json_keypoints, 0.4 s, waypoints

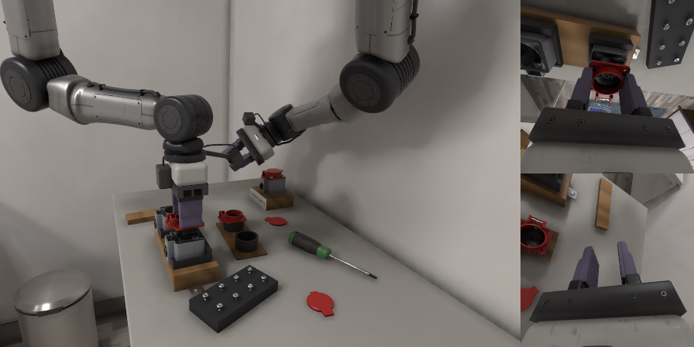R 397 58 150, -41 71 -58, 34 70 62, 30. L 113 19 122, 0 0 -100, -71 -70 0, 41. Base. Camera -353 -271 372, 91 30 -30, 33 -94 4
{"right": {"points": [445.4, -27.6, 219.2, 388.1, 39.8, 134.4, 405.2, 75.2, 165.8]}, "left": {"points": [112.8, 19.0, 242.3, 91.0, -2.7, 122.4, 134.6, 40.5, 122.3]}, "base": [0.0, 0.0, 0.000]}

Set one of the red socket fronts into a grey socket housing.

{"right": {"points": [445.2, -27.5, 219.2, 388.0, 40.0, 134.4, 405.1, 75.3, 165.9]}, "left": {"points": [112.6, 19.5, 227.7, 93.0, -0.1, 107.7, 132.2, 38.6, 107.6]}, "base": [-0.1, -0.2, 0.000]}
